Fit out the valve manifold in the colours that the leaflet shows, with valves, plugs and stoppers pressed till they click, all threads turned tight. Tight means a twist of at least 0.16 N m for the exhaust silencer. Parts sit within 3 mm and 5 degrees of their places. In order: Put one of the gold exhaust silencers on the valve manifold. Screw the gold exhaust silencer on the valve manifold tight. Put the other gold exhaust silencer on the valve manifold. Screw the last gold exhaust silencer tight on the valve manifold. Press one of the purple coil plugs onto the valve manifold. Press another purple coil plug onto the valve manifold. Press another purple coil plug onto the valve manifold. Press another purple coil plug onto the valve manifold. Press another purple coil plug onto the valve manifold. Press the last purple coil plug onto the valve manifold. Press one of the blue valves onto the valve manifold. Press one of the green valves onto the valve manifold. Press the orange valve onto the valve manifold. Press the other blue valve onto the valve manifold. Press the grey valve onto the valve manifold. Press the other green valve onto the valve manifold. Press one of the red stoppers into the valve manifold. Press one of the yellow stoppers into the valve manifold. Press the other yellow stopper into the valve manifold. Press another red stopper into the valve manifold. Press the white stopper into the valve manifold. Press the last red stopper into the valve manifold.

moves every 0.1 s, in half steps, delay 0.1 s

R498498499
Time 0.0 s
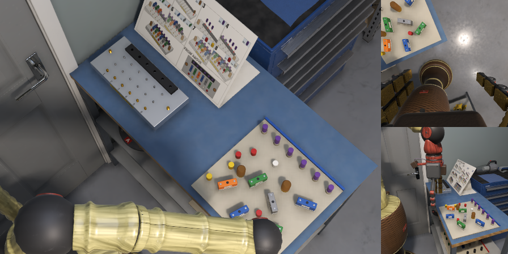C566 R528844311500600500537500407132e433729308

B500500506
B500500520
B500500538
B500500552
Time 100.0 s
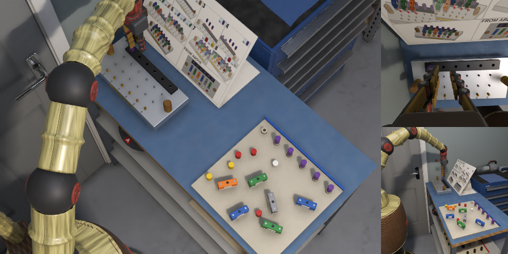C566 R455880485500600501567501426028e431767390

R577500419
R577504419
R577502419
R579504417
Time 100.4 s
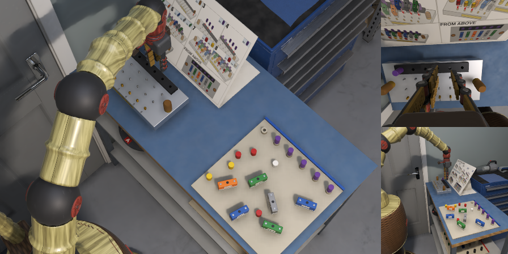C566 R472881468500600501567501426029e438760381

R579504417
R581504420
R584504426
R589504430
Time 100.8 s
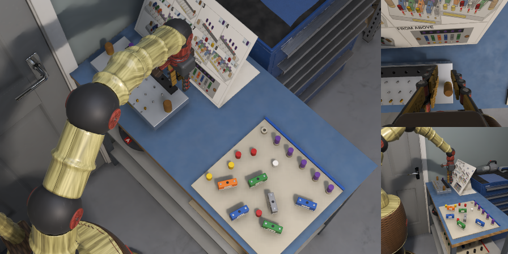C566 R489883452499600501567501426029e446757373

R590506431
R592506435
R595506438
R596506442
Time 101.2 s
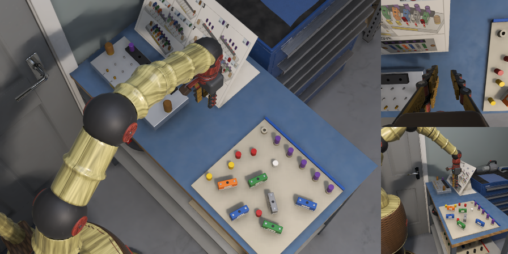C566 R509885439499600501567501426029e455758367

R598506447
R599508448
R599508448
R599508448
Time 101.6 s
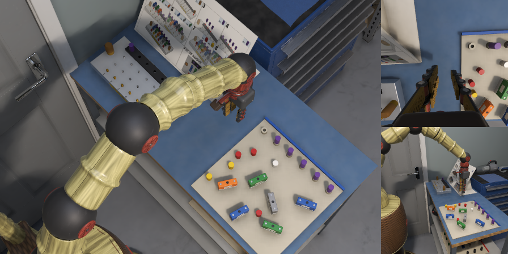C566 R528887429499600501567501426029e463761365

R598508449
R591508454
R581508458
R564506464
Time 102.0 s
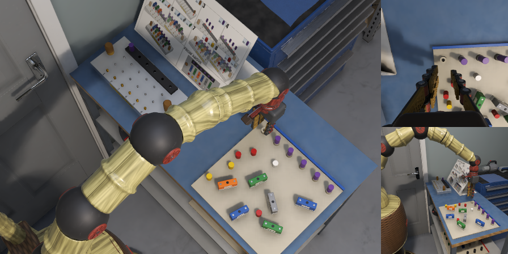C566 R548889420499600501567501426029e475767362

R547506473
R531502482
R517500488
hold
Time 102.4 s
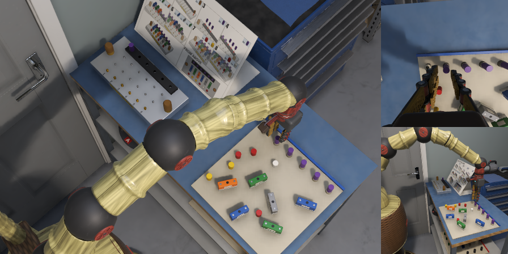C566 R558891415499600500567501426029e482772360

R500496497499500499500
R499496499
hold
R500500497
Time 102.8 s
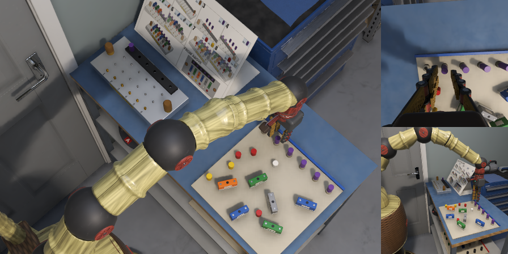C566 R558891415500600500567500426029e482772360

R500514497
R500528497
R499530499
R499520499
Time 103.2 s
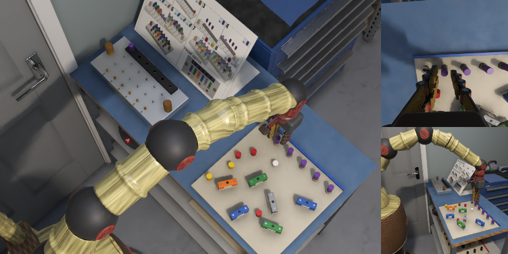C566 R558895415500600500567500426029e483774361

R500510497
R498508496
hold
hold
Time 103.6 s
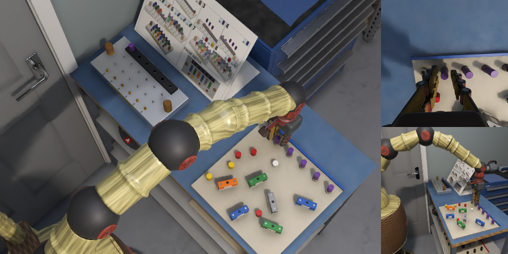C566 R558898415500600500567500426029e483776361

R499498499501500499471
hold
R498496496500500500500
hold
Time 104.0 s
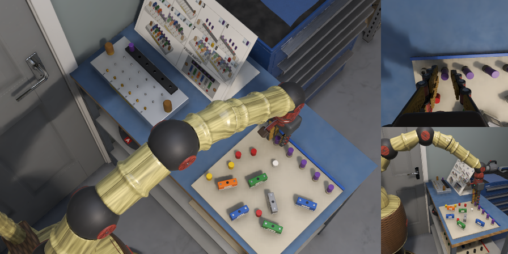C566 R558899415500600500567500426027e483776361

R500496497
hold
hold
hold
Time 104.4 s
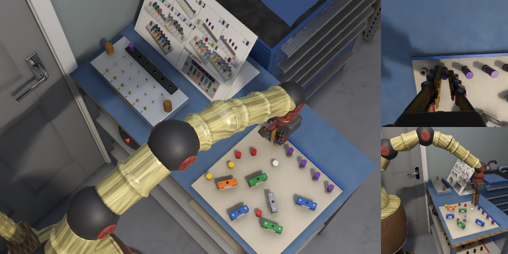C566 R558899415500600500567500426015e483776361

hold
hold
R499478499
R497458497
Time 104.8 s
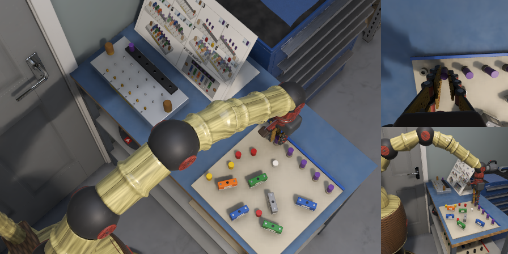C566 R558898415500600500567500426015e483775361

R496430499
R486420503
R462424519
R433440536
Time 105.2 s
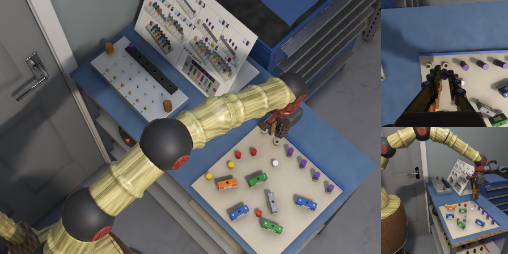C566 R555883417500600500567500426015e478767359

R415462549
R409478552
R407488552
R408490550
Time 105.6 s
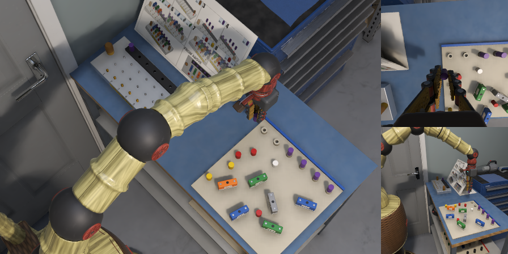C566 R539878426501600500567499426015e469762362

R408490550
R406490549
R408490553
R408492553
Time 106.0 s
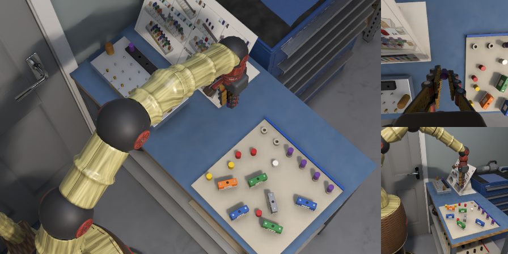C566 R519877438501600499567499426015e459758365

R411490556
R411492556
R412492557
R412492560
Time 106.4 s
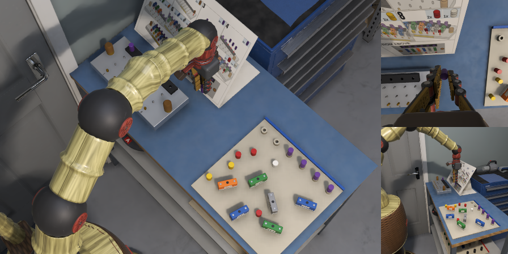C566 R497875452501600499567499426015e448757372

R412492560
R414494562
R415494563
R417494564
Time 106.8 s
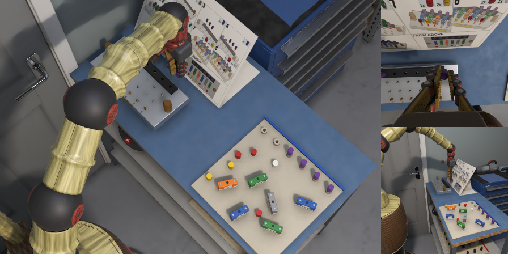C566 R479875466501600499567499426015e440759379

R417494562
R417494562
R417498564
R419506561
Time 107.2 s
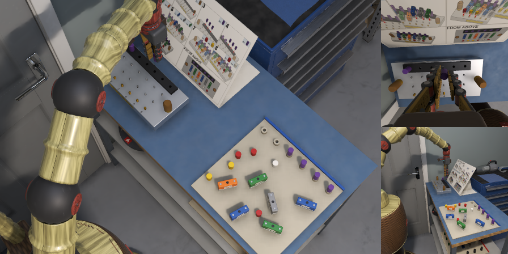C566 R463874478501600499567499426015e435762384

R431524553
R447540538
R471548519
R490544504
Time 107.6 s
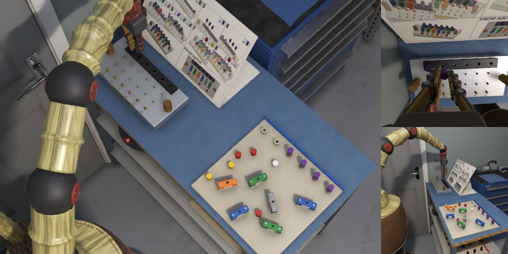C566 R450883489501600499567499426015e429771394

R500528497
R501516496501500501500
hold
Re502506513
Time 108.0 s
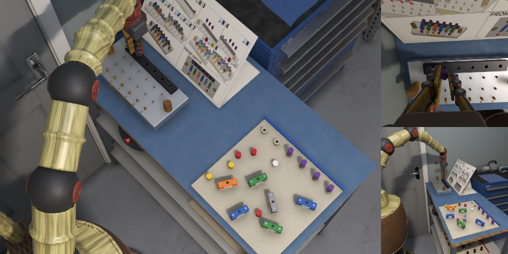C566 R450888489500600500567500426015e429773396

hold
R498496496
hold
R500500497
R501504499
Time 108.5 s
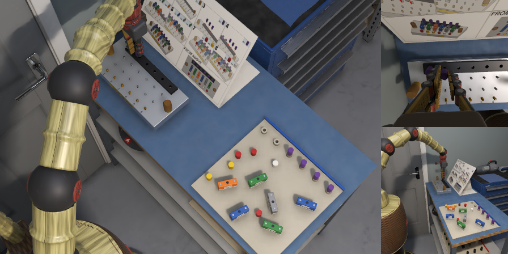C566 R450888489500600500567500426015e429772396

R503508500
R503508500
R501510499
R499512499
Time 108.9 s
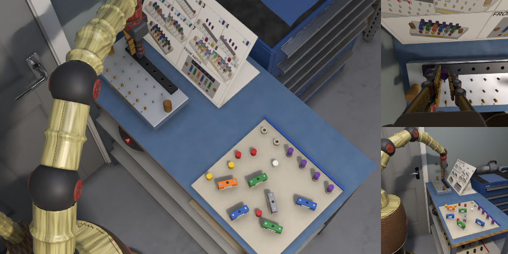C566 R450890490500600499567499426015e430774397

R499518499
R499522499
R499524499
R499524499
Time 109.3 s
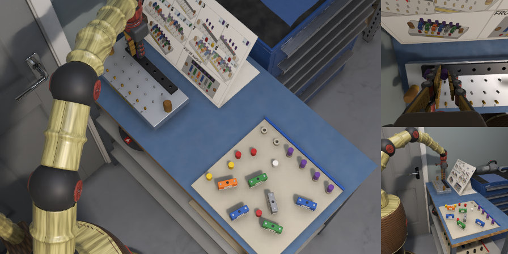C566 R450892490500600499567499426015e430775398

R499520499
R499518499
R499512499
R499504499
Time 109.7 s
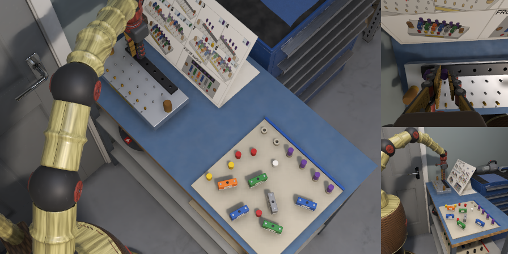C566 R450892490500600499567499426014e430776398

R499498499
R499494499
hold
hold
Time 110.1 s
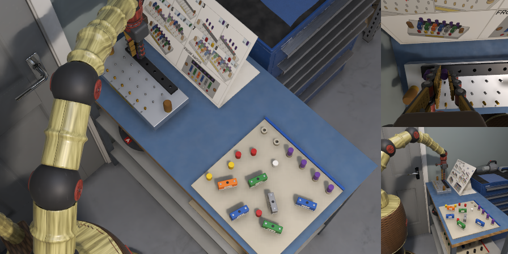C566 R450892490500600499567499426015e430775398

R499494499503500500510
hold
hold
hold
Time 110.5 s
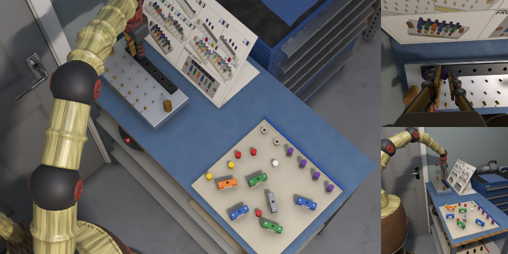C566 R450892490500600499567499426015e430775397

hold
hold
hold
hold
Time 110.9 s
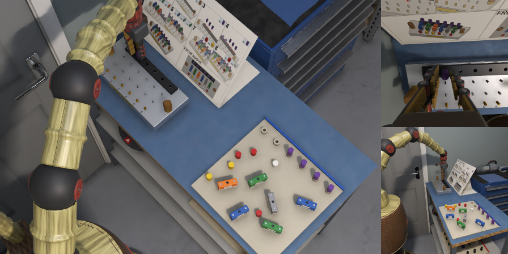C566 R450892490500600500567500426025e429774397

hold
R500476494
R503456491
R521440478
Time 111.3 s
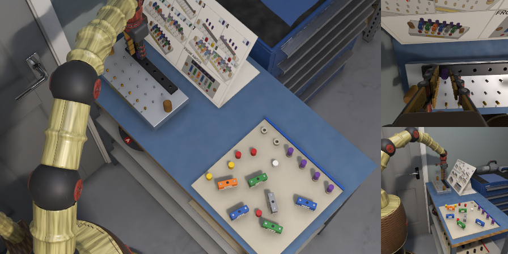C566 R450889490500600500567500426025e429772396

R541444457500500500504
R564460439
R577482424
R583498419
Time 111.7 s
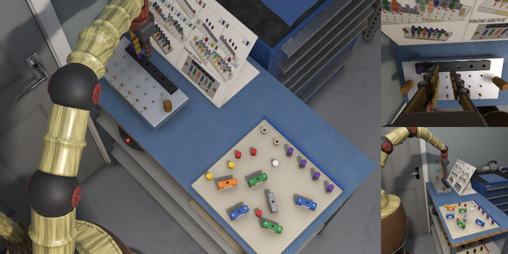C566 R460880480500600500567500426025e434764387

R583500422
R581502420
R583504419
R584504420
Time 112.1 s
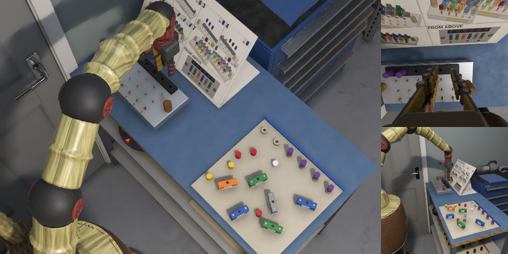C566 R478881464500600500567501426029e442759378

R586504421
R587504423
R587504426
R589504427
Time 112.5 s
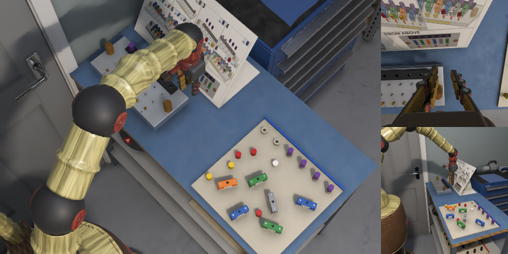C566 R497882448499600501567501426029e450757370

R590506428
R593506431
R595506435
R597506438
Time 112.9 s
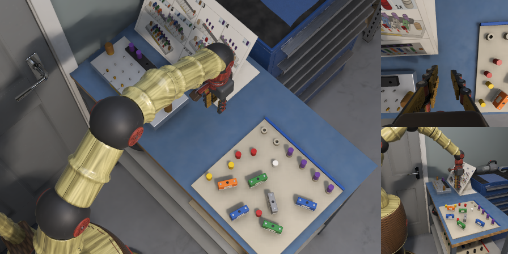C566 R516884434499600500567501426029e460758365

R598508441
R598508441
R598508441
R599506442
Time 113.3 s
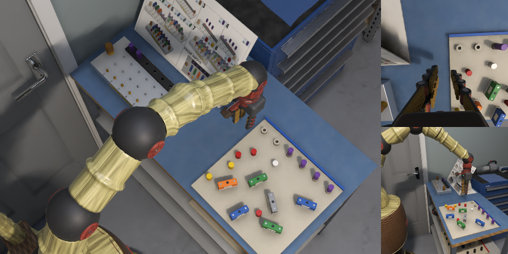C566 R535887423499600500567501426029e468762362

R596508442
R589510447
R579508451
R564506462
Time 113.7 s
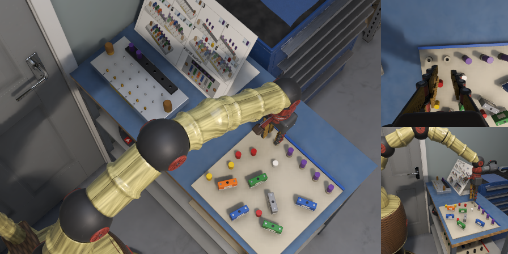C566 R557889410499600500567501426029e482770357

R547504471
R529502481
R517500488
R506498494
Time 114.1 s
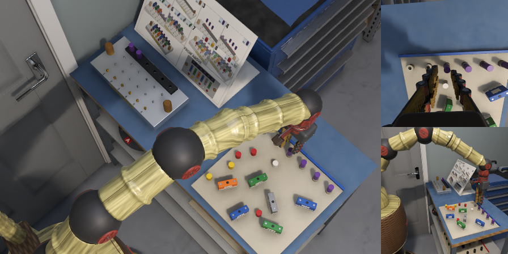C566 R566891405499600500567501426029e486773356

hold
R499496499
hold
R499500499
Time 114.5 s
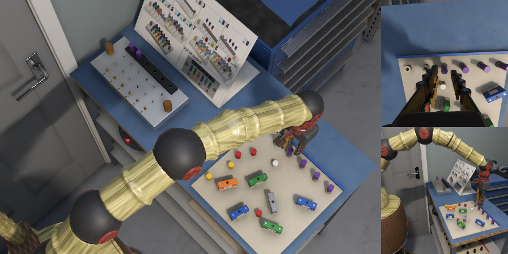C566 R567891405500600500567500426029e487773355

R499514499
R499528499
R497528497
R499518499
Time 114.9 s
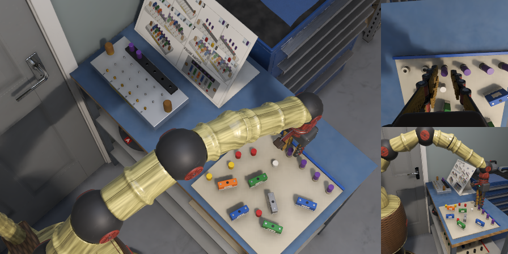C566 R567896405499600500567500426029e488776356

R500510497
R497510497
hold
R499500499
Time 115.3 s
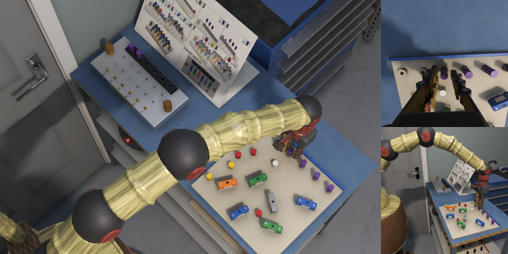C566 R567899405500600500567500426029e488777356

hold
R499498499500500500471
R497498497
hold
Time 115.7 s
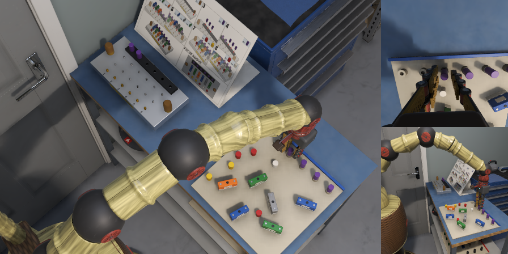C566 R567899405500600500567500426029e488777357

hold
hold
hold
hold
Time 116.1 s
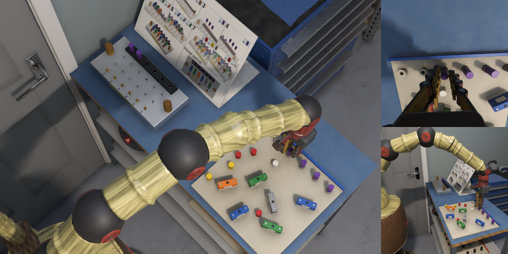C566 R567899405500600500567500426016e488777356

hold
hold
hold
hold
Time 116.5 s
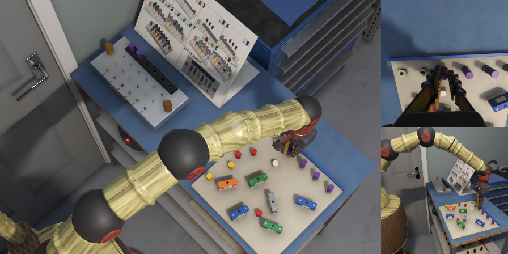C566 R567899405500600500567500426015e488777357

hold
R499476499
R499454499
R494428500
R485420505
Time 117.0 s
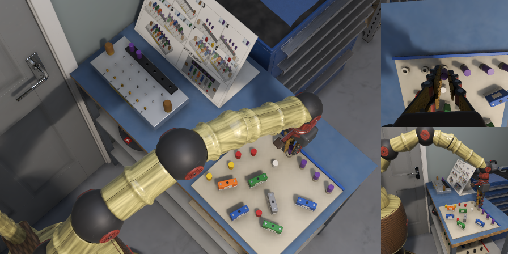C566 R567893405500600500567500426015e487775356

R460424525
R433444544
R415466557
R410480560
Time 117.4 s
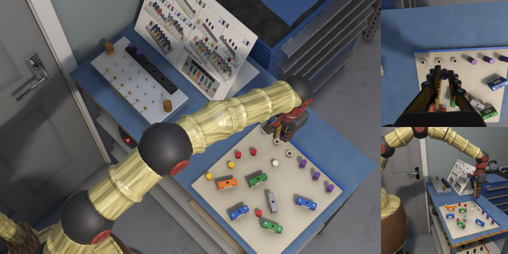C566 R557880411500600500567500426015e479766356

R408488562
R410490560
R411490559
R411490559
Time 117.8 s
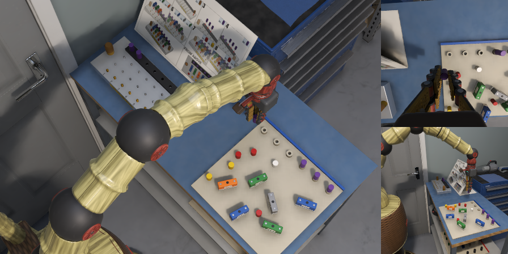C566 R538878425500600499567499426015e469761361

R410490560
R410490560
R411490559
R411492559
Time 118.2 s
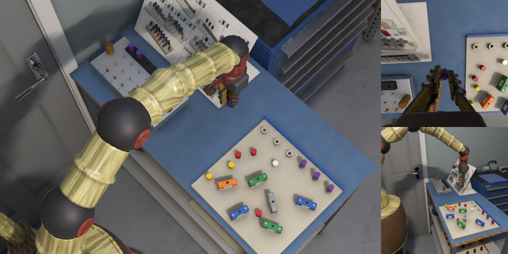C566 R519876438501600499567499426015e459758366

R410492560
R408492559
R408492559
R410492560
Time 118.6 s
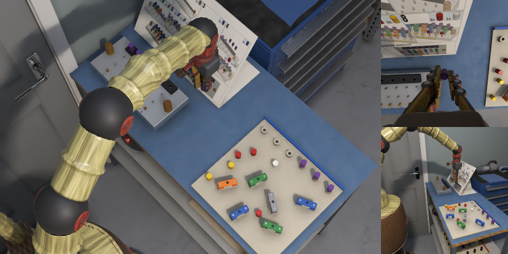C566 R497875453501600499567499426015e448757373

R411494559
R411494559
R411496559
R410496560
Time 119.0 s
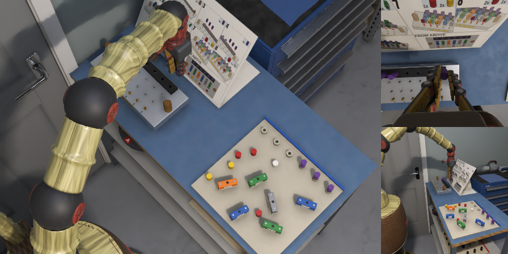C566 R478875467500600499567499426015e440759379

R410498560
R411506556
R426522549
R443540537
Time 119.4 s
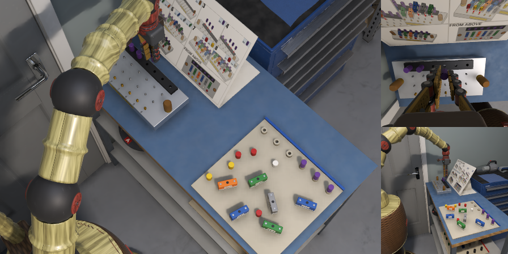C566 R460877479501600499567499426015e433763387

R468546519
R489544506
R500530497
R501516496
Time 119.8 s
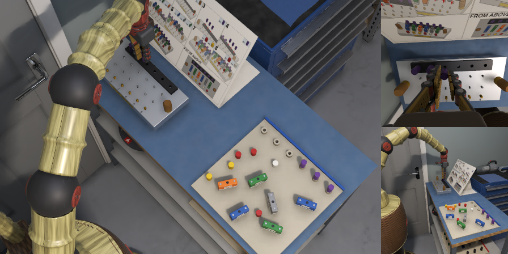C566 R456887482500600499567500426015e432768391

R498502496
R498498496
hold
hold
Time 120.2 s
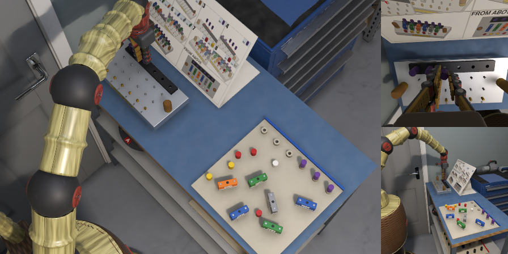C566 R456888482500600500567500426015e432769391

hold
hold
R501496496
hold
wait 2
